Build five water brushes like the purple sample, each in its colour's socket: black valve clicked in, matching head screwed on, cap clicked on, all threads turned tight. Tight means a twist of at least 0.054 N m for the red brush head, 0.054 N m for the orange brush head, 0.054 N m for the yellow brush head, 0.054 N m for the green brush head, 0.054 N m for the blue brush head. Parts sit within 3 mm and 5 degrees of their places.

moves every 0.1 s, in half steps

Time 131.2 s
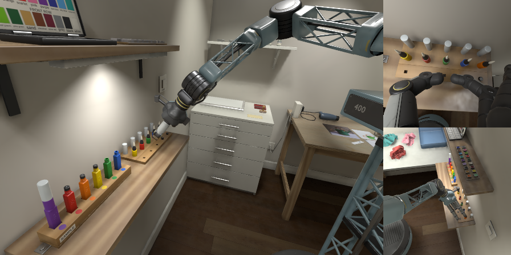C524 R475599443446583517522494597013t500481658i530625656m500517660r470622659e598478476

R520534566500484504500e544514522
R510526546500490502500e524510512
R502518524e506510504
hold
hold
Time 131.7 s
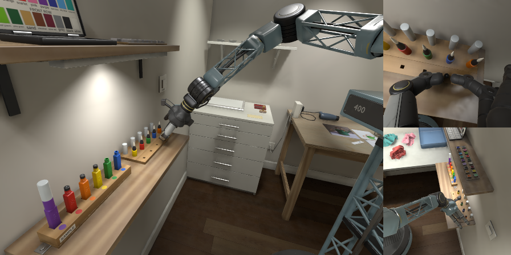C524 R478605453444582512514494599013t500481658i530625656m500517660r470622659e604480479

R500500500
R500500500
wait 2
R498504500
R494510502502498500500
R492514502
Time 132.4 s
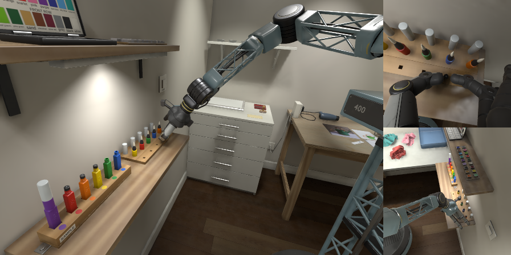C524 R477607453444582513513494599013t500481658i530625656m500517660r470622659e604481479

R492516502
R494514500
R496510500
hold
hold
Rt500503500m500497500r500503497
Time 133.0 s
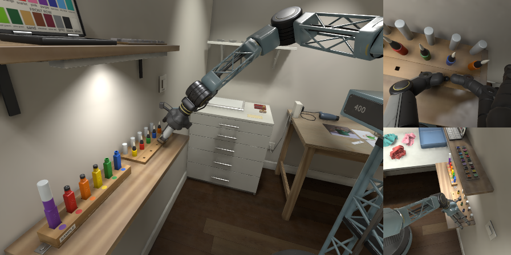C524 R476609453444582513513494599013t500481657i530625656m500517660r470622659e602483479

Rt500505500m500495500
hold
Rt500504500m500495500r500503497
Rt500499500m500499500
Rt500499500i500497503m500498499r500502498
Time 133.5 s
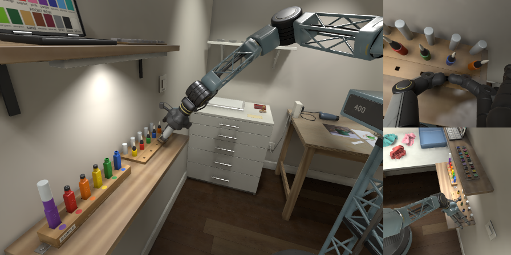C524 R476609453444582513513494599005t500485658i530625656m500513660r470621660e602483479

Ri500494505m500499499r500501499
Rt500501499i500493506m500498499r500500499
Rr500500499
Ri500496503r500501499
Rt500501500i500497502
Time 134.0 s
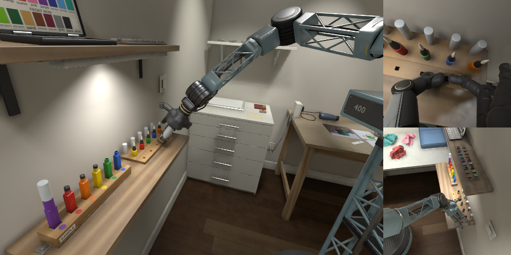C524 R476609454444582513513494599005t500484657i530618662m500512660r470616665e602483479

R500498500t500502499i500497502m500498499
R500488500i500497503r500502498
R500474498500502500500i500496503
R498456488498512500500r500501499e502472496
R496442472498524498500i500499500e490472490
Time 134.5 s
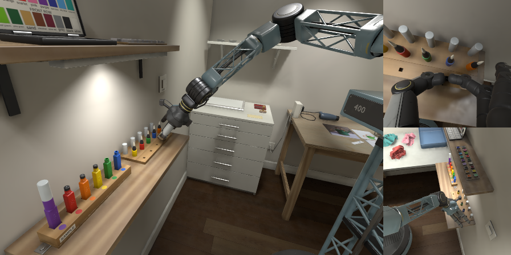C524 R476604453444582514516494599005t500484657i530612667m500512660r470613667e602480478

R490436442498534496500i500498501e464472478
R485436414498538494500m500497499e438470464
R477444392500538494500i500496503r500502498e416476451
R473450386500536496500t500503499i500494504m500496499r500501499e408482443
R469458382500534498500i500493504m500495498r500500499e400492435
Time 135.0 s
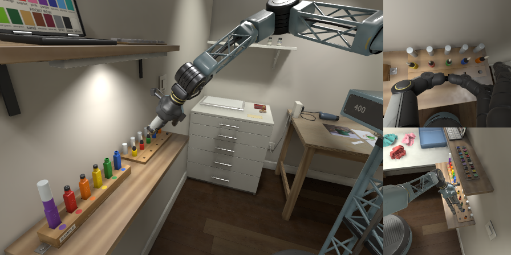C524 R472589432453584528545495589005t500484657i530609669m500512660r470611668e588474470

R465462380502532500500i500493504r500500499e397498427
R463470380502530500500i500493504r500500499e395502419
R459474378502530500500t500504498i500492504m500494497r500501499e397502411
R457480380502528500500e397510403
R453484380504528502500e401520399
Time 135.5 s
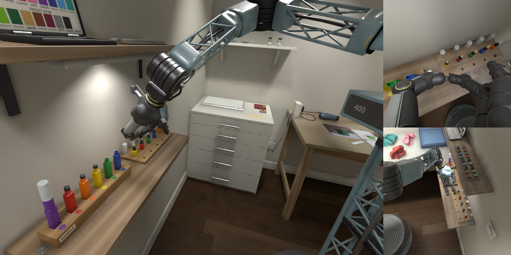C524 R464582406462584539565495576005t500484658i530599674m500512660r470604673e563474449

R449490384504528502500i500497501r500504497
R447496388504526502500
R451504402504522502500
R457510420504518502500
R468514448502512502500t500503498i500502499m500496498r500507495e462528440
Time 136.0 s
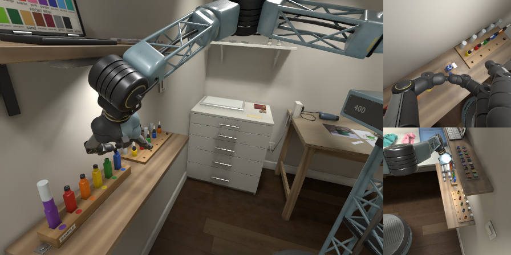C524 R451582377471582550581493558005t500484658i530595676m500512660r470602674e542481423

R480516470500504502500t500502499i500507497m500497499r500510493e480526470
R492510490i500510495r500512492
R496504498i500510495r500512492
R500500498i500508496r500510493
hold
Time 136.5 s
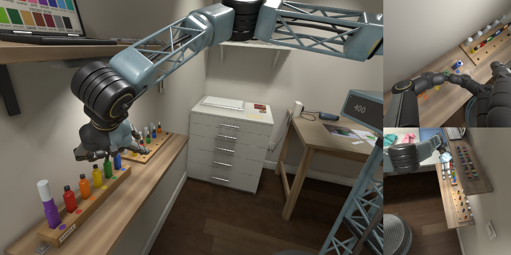C524 R448584373472582551583494556005t500484658i530606670m500512660r470611668e539484418

Ri500504498r500505496
hold
hold
R496500506
R494500510
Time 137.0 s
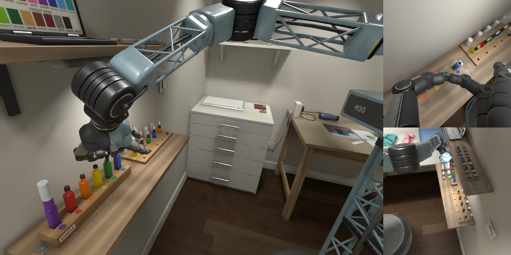C524 R448584373472582550582494556005t500484658i530610668m500512660r470612667e540484419

R492502514i500501499
R492502514
R492502512
R494502508
R498504502
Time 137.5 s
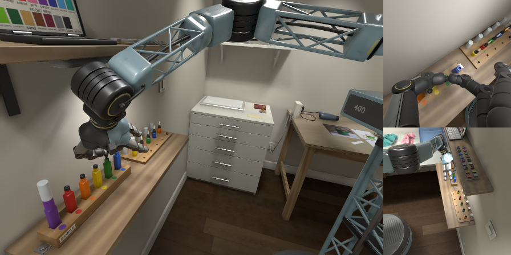C524 R446584376472582550582494556005t500484658i530611668m500512660r470612667e540484419

R500504500
R500506500
R500508500
R500510500
R500510500
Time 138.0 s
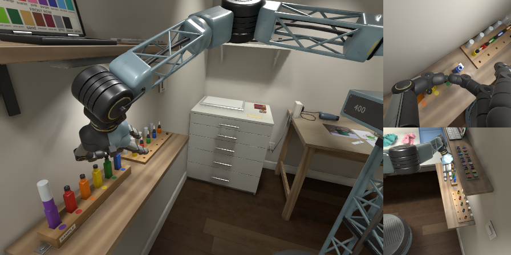C524 R446586376472582550582494556005t500484658i530611667m500512660r470612667e540485419

R500512500
R502514502i500499501m500497498
R502514502t500503499i500498501m500496498r500503497
R502514502i500496502r500502498
Ri500495503m500495498r500501499
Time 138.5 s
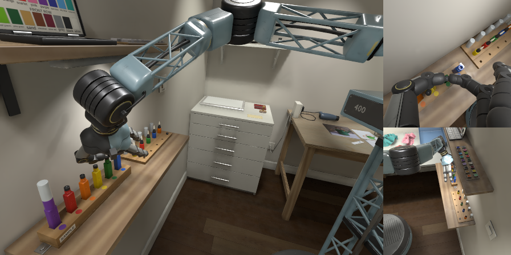C524 R446588376471582550582494556005t500484658i530608669m500513660r470610669e539486419

Rt500504499i500493504m500494498r500501499
R500510502i500492505r500501500
Ri500492504r500501500
Ri500494503r500501499
R500506500t500502499i500499500m500497499r500499500
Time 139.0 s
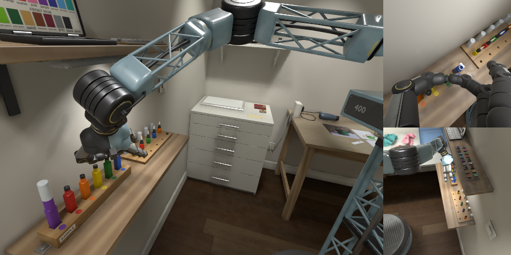C524 R446588376471582550582494556005t500484658i530598675m500513660r470608670e539486419

R500498500t500499500i500504498m500499500r500499501
R500494500m500501500
Rt500499500
Rt500499500m500502500
Rt500497500i500511494m500504500r500508494
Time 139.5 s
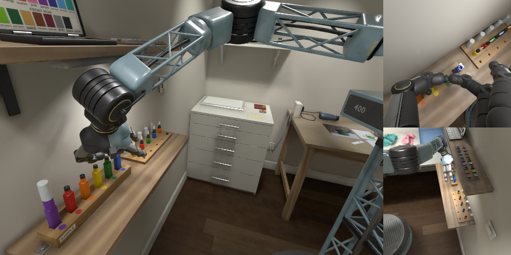C524 R446587376472582550582494556008t500483658i530603673m500514660r470606671e540486419

Ri500515490m500504500r500511492
Ri500515489r500509494
Ri500511492r500514489
Ri500509493r500510492
R502490498i500506495
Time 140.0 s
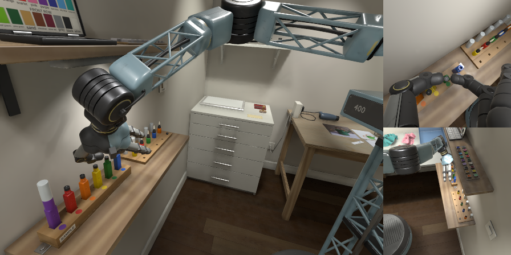C524 R446587376472582550582494556013t500481657i530622660m500517660r470620661e539486419

R508474496498498500500r500505496
R518466518498496500500e520476532
R530472562500494500500e540474564
R539486602500492500500r500502498e557470588
R543494620500490498500e569472598
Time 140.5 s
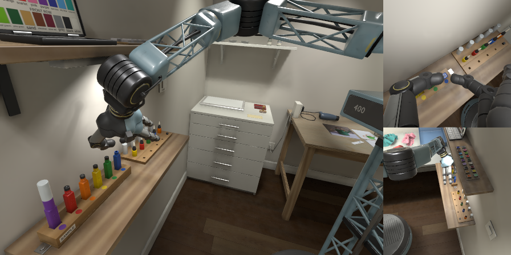C524 R453581389469582549579494560013t500481658i530624657m500517660r470623659e547480430

R547498620498490498500e575476598
R549504620500492500500r500503497e577480592
R551508620500492500500e579484587
R551516618500492498500
R549522618498490498500
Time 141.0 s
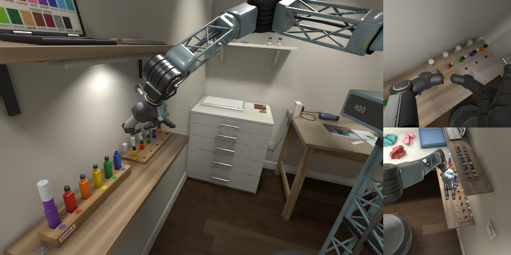C524 R465583419466582546574494567013t500481658i530624657m500517660r470622659e566475453

R549528616500490500500e583494571
R549534616500492500500e582506567
R547540612500492500500e580510561
R543546612500492500500e576516555
R541552608500490500500e570524548
